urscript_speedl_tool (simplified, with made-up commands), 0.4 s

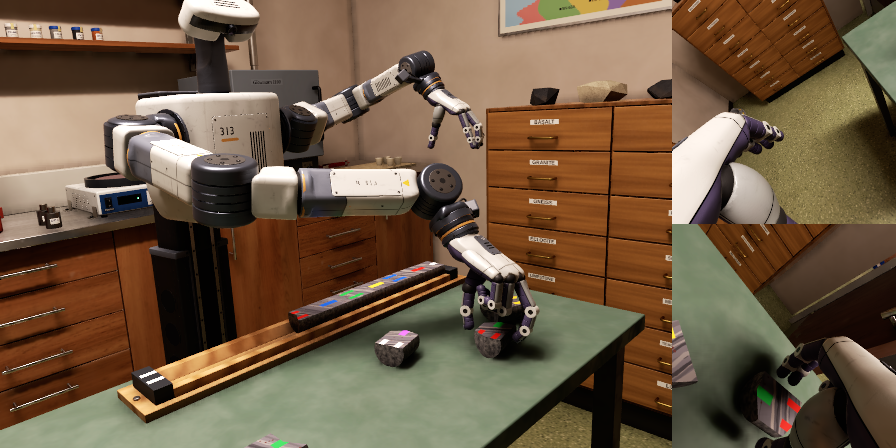R 215 329 750, -11 98 -14, 79 0 -62, 62, tips 15 8 125, 24 85 126, 7 86 126, -10 40 66, -22 39 60. L 283 100 1344, 0 100 0, -78 0 63, 96, tips 15 12 123, 21 -106 124, 4 -106 125, -13 -107 122, -28 -104 102. Base. Camera 366, -1 21 98, 100 6 0

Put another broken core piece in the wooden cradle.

right: speedl(in_tool([0.003, 0.000, 0.008, 0.00, 0.00, 0.00]), a=5)
right: rq_move(101)
right: set_thumb([0.000, 0.012, 0.000])
right: set_index([0.000, -0.014, 0.000])
right: set_middle([0.000, -0.015, 0.000])
right: set_ring([0.000, 0.000, 0.000])
right: set_little([0.000, 0.000, 0.000])
left: speedl(in_tool([0.000, 0.000, 0.000, 0.00, 0.00, 0.00]), a=5)
left: rq_move(0)
left: set_thumb([0.000, 0.000, 0.000])
left: set_index([0.000, 0.000, 0.000])
left: set_middle([0.000, 0.000, 0.000])
left: set_ring([0.000, 0.000, 0.000])
left: set_little([0.000, 0.000, 0.000])
set_base([0.000, 0.000, 0.000])
